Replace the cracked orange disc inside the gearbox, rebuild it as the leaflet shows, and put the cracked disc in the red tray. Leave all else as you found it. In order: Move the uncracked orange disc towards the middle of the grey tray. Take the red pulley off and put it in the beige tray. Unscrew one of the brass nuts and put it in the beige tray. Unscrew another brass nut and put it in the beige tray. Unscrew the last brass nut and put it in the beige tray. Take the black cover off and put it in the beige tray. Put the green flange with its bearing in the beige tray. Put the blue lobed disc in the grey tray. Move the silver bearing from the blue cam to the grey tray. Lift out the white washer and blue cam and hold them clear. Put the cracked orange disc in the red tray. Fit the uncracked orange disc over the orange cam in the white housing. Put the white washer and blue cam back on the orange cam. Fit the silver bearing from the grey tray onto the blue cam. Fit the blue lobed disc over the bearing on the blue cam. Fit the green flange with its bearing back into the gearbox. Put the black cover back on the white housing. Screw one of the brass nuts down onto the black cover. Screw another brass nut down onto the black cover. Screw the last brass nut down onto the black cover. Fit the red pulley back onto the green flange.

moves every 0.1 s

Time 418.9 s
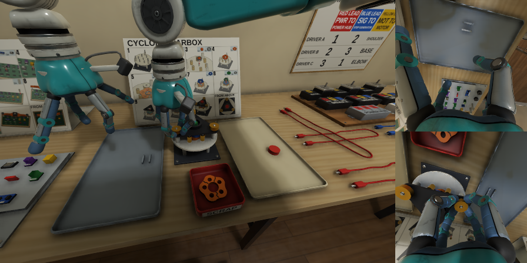C538 R486553314500600501411500545019t500484623i516500623m500516623r484500623e558484307 L446542307499600500591501459062t500537623i596500608m500462623r405500610e386481268 E490538

R501499499500559501500e501504500
R501499499500559501500
R501499499500559501500
R501498499500558500500
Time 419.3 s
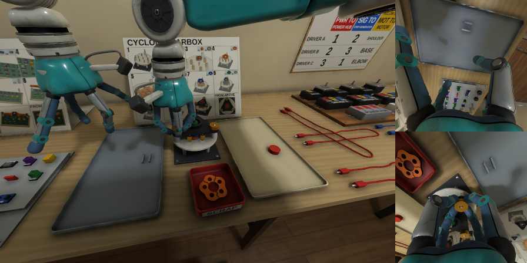C538 R486553314500600501478499598019t500484623i516500623m500516623r484500623e558486307 L446542307499600500591501459062t500537623i596500608m500462623r405500610e386481268 E490538

R501498499500558500500
R501499499500559501500e501506499
R501499499500559501500
R500498499500559501500
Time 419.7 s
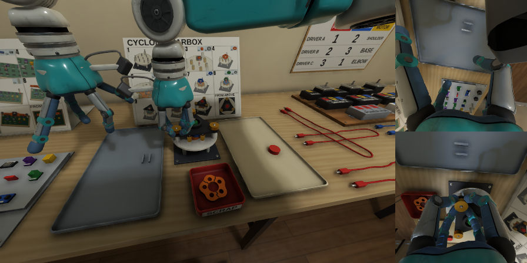C538 R487553314500600500562500578019t500484623i517500623m500516623r484500623e559489306 L446542307499600500591501459062t500537623i596500608m500462623r405500610e386481268 E490538

R500498499500558501500
R500498499500554501500e501507498
R501499499500534500500
R501499499500512500500
